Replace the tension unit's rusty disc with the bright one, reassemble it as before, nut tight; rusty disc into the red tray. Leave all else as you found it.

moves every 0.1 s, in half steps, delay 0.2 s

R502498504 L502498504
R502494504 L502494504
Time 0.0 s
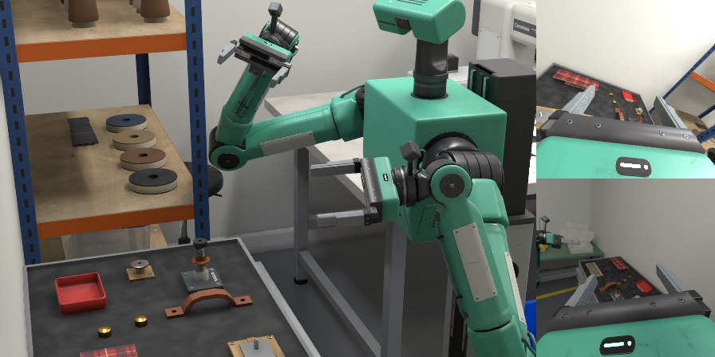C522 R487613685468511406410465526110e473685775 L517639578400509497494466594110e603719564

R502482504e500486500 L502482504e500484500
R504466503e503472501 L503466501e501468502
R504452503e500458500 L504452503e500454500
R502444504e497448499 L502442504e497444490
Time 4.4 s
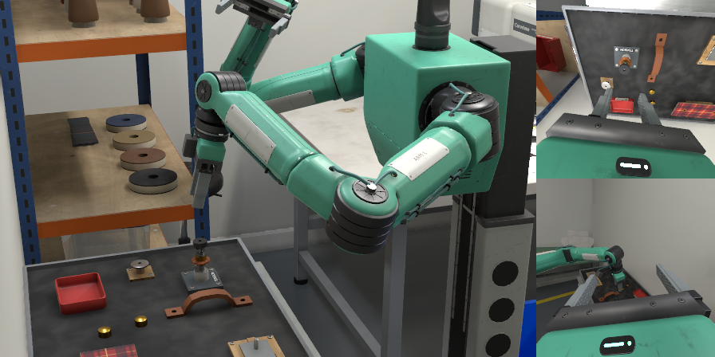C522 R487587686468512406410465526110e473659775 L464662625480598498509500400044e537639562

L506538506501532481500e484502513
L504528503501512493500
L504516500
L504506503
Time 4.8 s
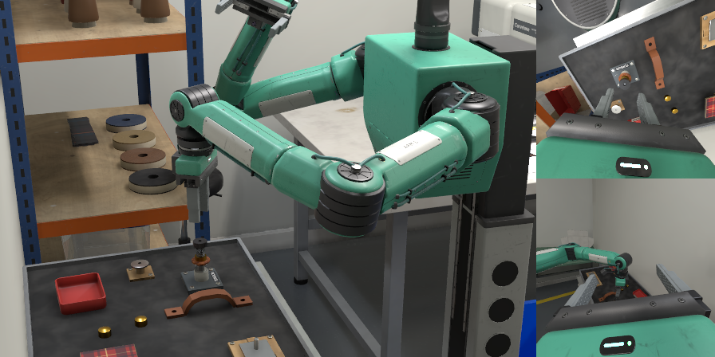C522 R486587686468512406410465526110e473659775 L465671626500600500477500403044e532633565

hold
L501498502
hold
hold
hold
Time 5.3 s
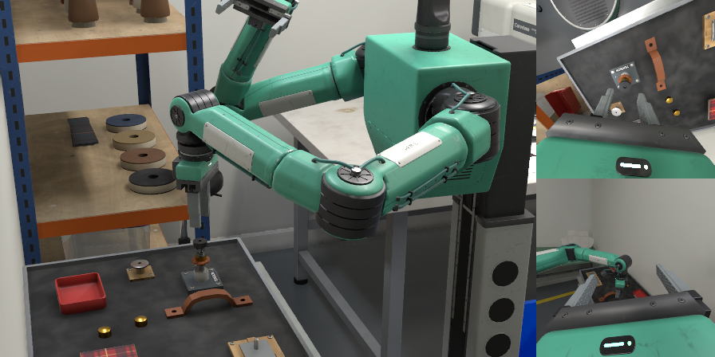C522 R487587686468512406410465526110e473659775 L465673627500600500476500403044e532635565

hold
L504496503
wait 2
L503502501500502500497
L502522504500502500497
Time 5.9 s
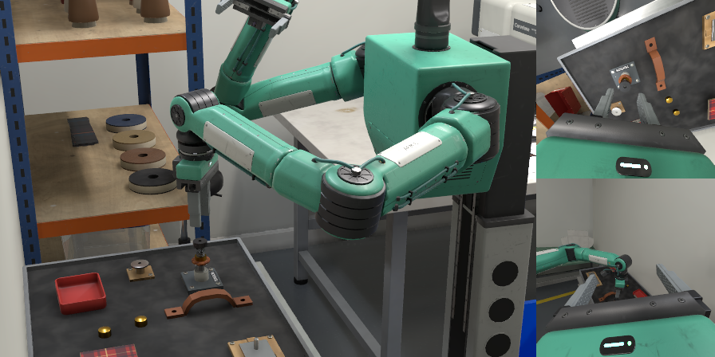C522 R487587686468512406410465526110e473659775 L465672627500600500476500403044e532635565

L503542505
L503550505
L502544504
L502532504
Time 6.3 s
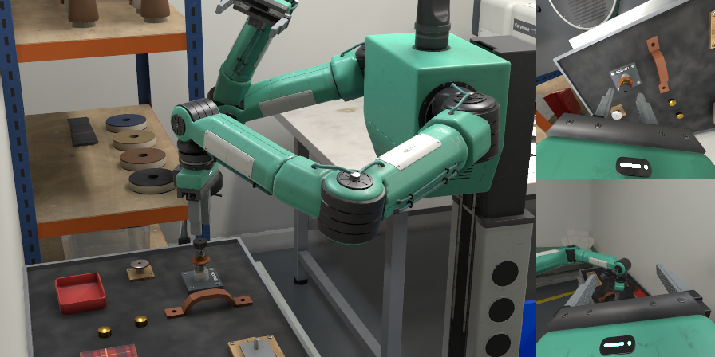C522 R487587686468512406410465526110e473659775 L465679627500600500475500403041e533637565

L504522503
hold
hold
hold
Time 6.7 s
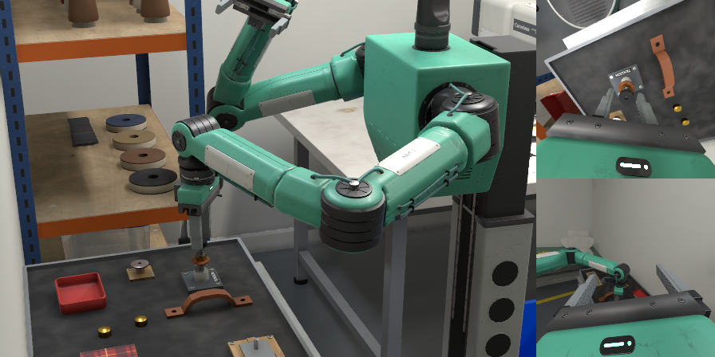C522 R487587686468512406410465526110e473659775 L465685627500600500475500403041e533640565

L503498501500498500472
hold
hold
hold
hold
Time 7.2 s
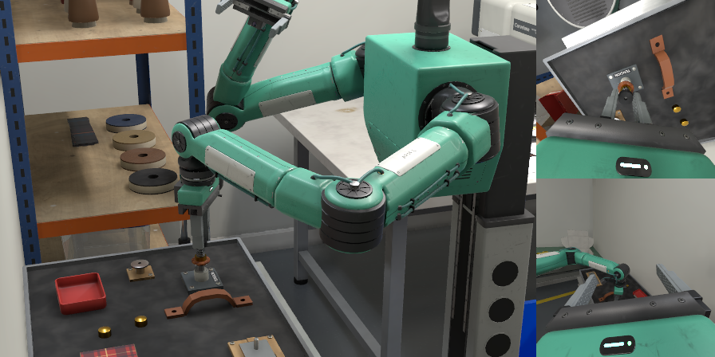C522 R487587685468512406410465526110e473659775 L465685627500600500476500403025e533640565

hold
L502498504500480500500
L503498505500454500500
L503498505500422500500
L503498505502400499500
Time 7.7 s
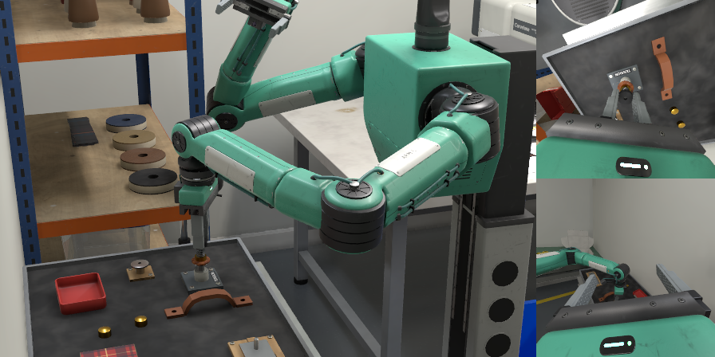C522 R487587685468512406410465526110e473659775 L465685627500600500486500401025e533641565

L503498505502388499500
L502498504502386499500
L502498504502386499500
L502498504502386499500
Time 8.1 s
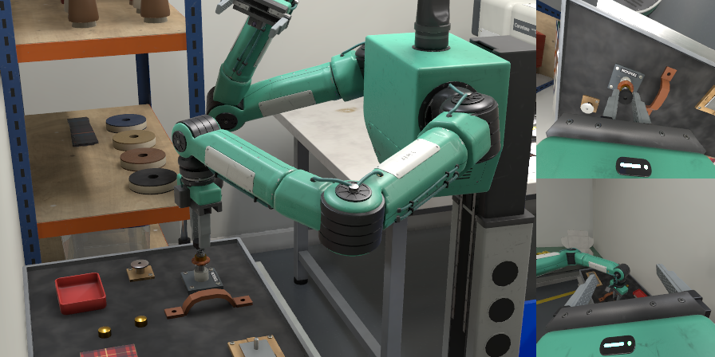C522 R487587685468512406410465526110e473659775 L465685627500600500555500417024e533642565

L504498503502386499500
L504498503502386499500
L503498501501386497500
L503498501501386497500
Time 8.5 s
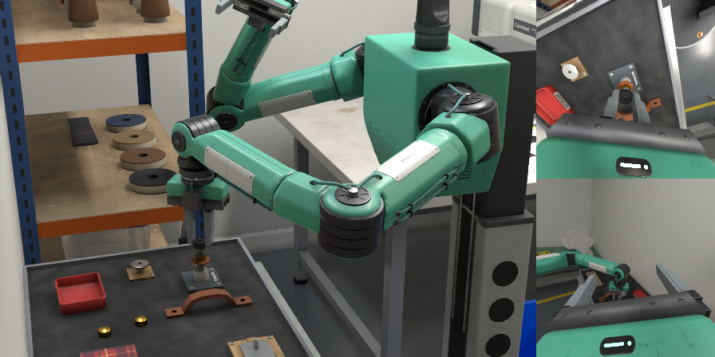C522 R486587686468512406410465526110e473659775 L465685628500600500599500485024e533643565

L504498500499386498500
L504498500499386498500
L505498502501386497500
L505498502501386497500
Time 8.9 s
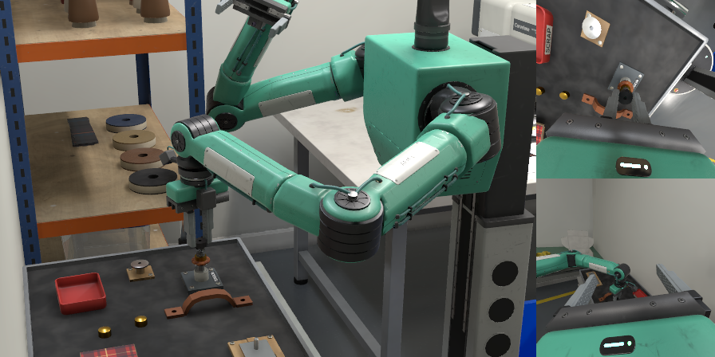C522 R487587686468512406410465526110e473659775 L464685628499600500578501563024e533645566

L505498502501386497500
L507498501501386497500
L507498501501386497500
L508498502501386497500
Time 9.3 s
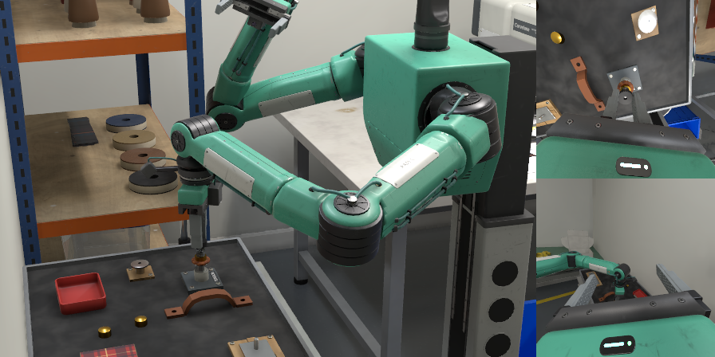C522 R487587685468512406410465526110e473659775 L464685627499600499506501600024e533647566

L508498502502386499500e499488498
L508498502502386499500e500478496
L506498503502386499500
L506498503504386498500
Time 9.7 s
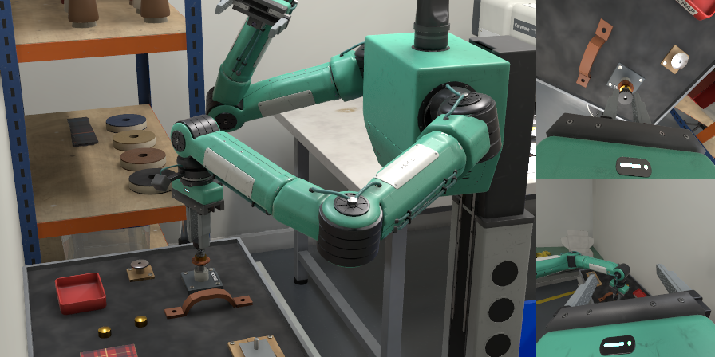C522 R486587685468512406410465526110e473659775 L464685627499600499430500571024e533647566

L507498505504388498500
L507498505502392499500
L506498506502410499500
L505498504502436499500
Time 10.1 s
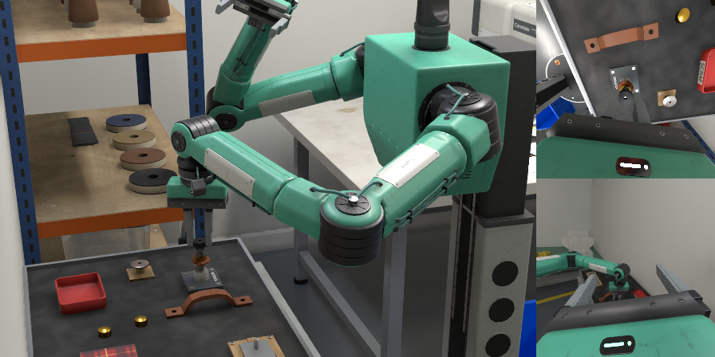C522 R487587685468512406410465526110e473659775 L465685627500600499400500497024e533647566

L505498504502466499500
hold
hold
hold
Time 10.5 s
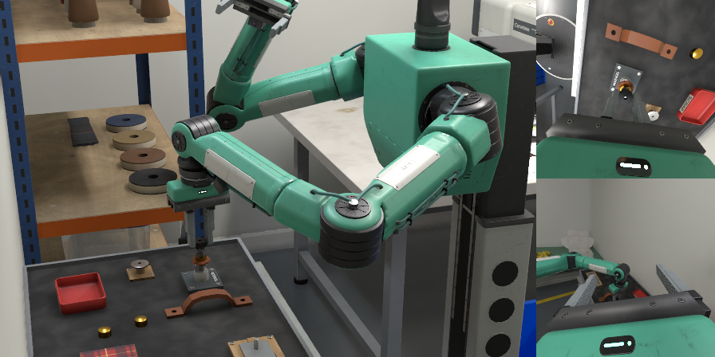C522 R487587685468512406410465526110e473659775 L465685627500600499409499458024e533648566

L505498504502502499517
L505498504502506499500
L505498504500524500500
L501498502500544500500
L501498502500574500500
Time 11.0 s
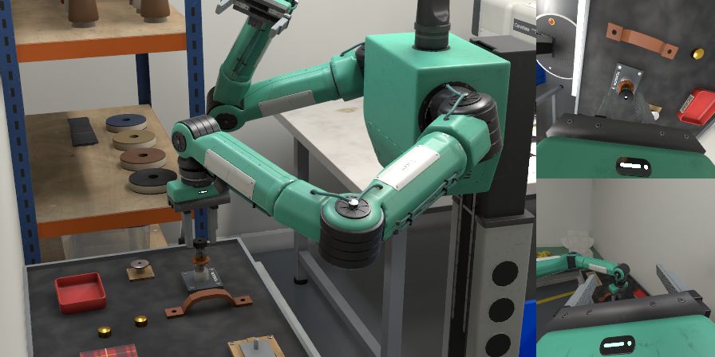C522 R487587685468512406410465526110e473659775 L465685627500600500409500459041e533648566

L503498501500598500500
L503498501500610500500e497486499
L503498501501614502500
L501498502501614502500
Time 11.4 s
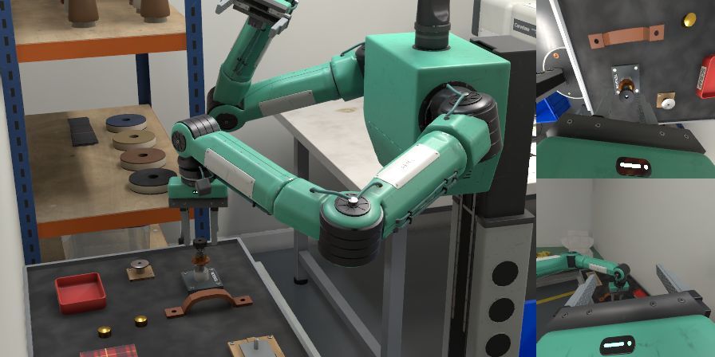C522 R487587686468512406410465526110e473659775 L465685627500600500400500508041e533647566

L503498501500614500500
L501498502500614500500
L501498502501614502500
L503498501501614502500
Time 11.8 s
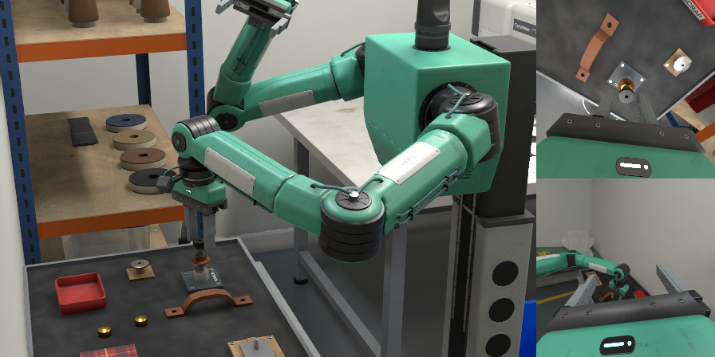C522 R487587686468512406410465526110e473659775 L465685627500600500439500579041e533645566

L503496501501614502500
L503498501501614502500
L503498501501614502500e499486498
L503498501498614501500
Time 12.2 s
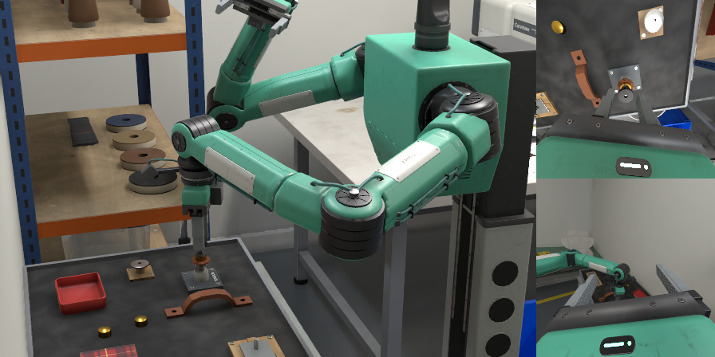C522 R487587686468512406410465526110e473659775 L465685627500600500517500598041e533644565

L501498502498614501500
L502498504500614500500
L503498501503614501500
L503498501501612502500
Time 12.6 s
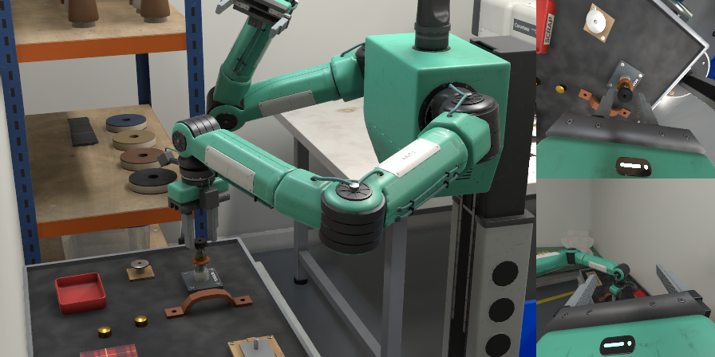C522 R487587686468512406410465526110e473659775 L465685627500600500585500553041e533641565

L503498501500612500500
L503498501500614500500
L501498502500614500500
L501498502501614502500
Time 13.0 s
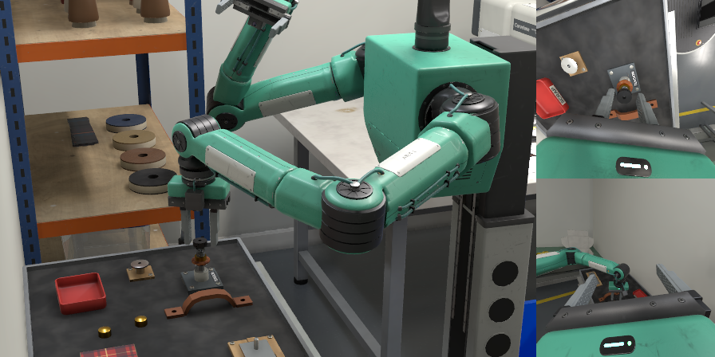C522 R487587685468512406410465526110e473659775 L465685627500600500597500474041e533641565

L503498501501614502500e498492501
L503498501501614502500
L503498501498610501500
L503498501498588501500
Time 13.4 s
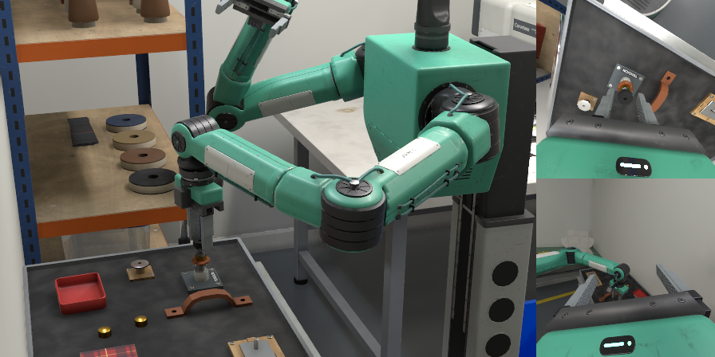C522 R487587686468512406410465526110e473659775 L465685627500600501545500411041e533640564

L503498501500560500472
L503498501500530500500
L503498501500504500500
L502498504500480500500
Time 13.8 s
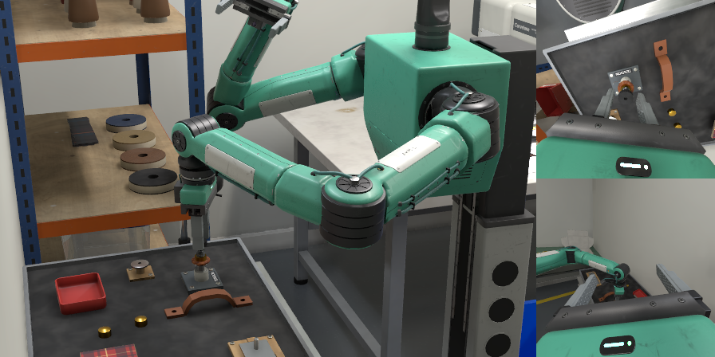C522 R487587686468512406410465526110e473659775 L465685627500600500483500402033e533639564

L502498504500456500500
L502498504500426500500
L501498502500400500500
L503498501500390500500
